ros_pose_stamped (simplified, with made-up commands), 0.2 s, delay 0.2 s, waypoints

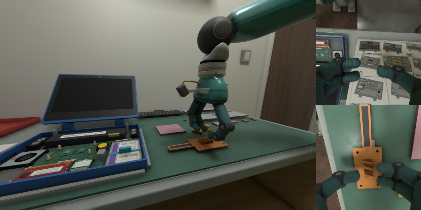R 406 -210 37, 0 0 -100, 100 -1 0, 24, tips 0 -21 130, 12 20 131, -12 20 131. L 371 342 248, 0 1 -100, 1 100 1, 24, tips 0 22 129, 12 -20 131, -12 -20 130. Base. Camera 188 -24 164, 95 -25 -18, -25 -97 0
right_pose: {position: {x: 0.4059, y: -0.2101, z: 0.0369}, orientation: {x: -0.709, y: -0.705, z: -0.002, w: 0.001}}
right_gripper: {position: 0.0242}
right_thumb: {thumb_x: 0.0000, thumb_y: -0.0213, thumb_z: 0.1296}
right_index: {index_x: 0.0115, index_y: 0.0200, index_z: 0.1306}
right_middle: {middle_x: -0.0115, middle_y: 0.0200, middle_z: 0.1306}
left_pose: {position: {x: 0.3706, y: 0.3419, z: 0.2485}, orientation: {x: -0.003, y: -1.000, z: -0.005, w: 0.000}}
left_gripper: {position: 0.0245}
left_thumb: {thumb_x: 0.0000, thumb_y: 0.0215, thumb_z: 0.1293}
left_index: {index_x: 0.0115, index_y: -0.0197, index_z: 0.1307}
left_middle: {middle_x: -0.0115, middle_y: -0.0204, middle_z: 0.1305}
base: {forward: 0.0000, left: 0.0000, turn_left: 0.000}

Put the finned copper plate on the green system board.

right_pose: {position: {x: 0.4067, y: -0.2104, z: 0.0214}, orientation: {x: -0.709, y: -0.705, z: -0.006, w: 0.000}}
right_gripper: {position: 0.0250}
right_thumb: {thumb_x: 0.0000, thumb_y: -0.0208, thumb_z: 0.1289}
right_index: {index_x: 0.0115, index_y: 0.0204, index_z: 0.1308}
right_middle: {middle_x: -0.0115, middle_y: 0.0204, middle_z: 0.1308}
left_pose: {position: {x: 0.3699, y: 0.3411, z: 0.2481}, orientation: {x: -0.002, y: -1.000, z: -0.002, w: 0.002}}
left_gripper: {position: 0.0243}
left_thumb: {thumb_x: 0.0000, thumb_y: 0.0221, thumb_z: 0.1293}
left_index: {index_x: 0.0115, index_y: -0.0199, index_z: 0.1312}
left_middle: {middle_x: -0.0115, middle_y: -0.0203, middle_z: 0.1305}
base: {forward: 0.0000, left: -0.0002, turn_left: 0.000}
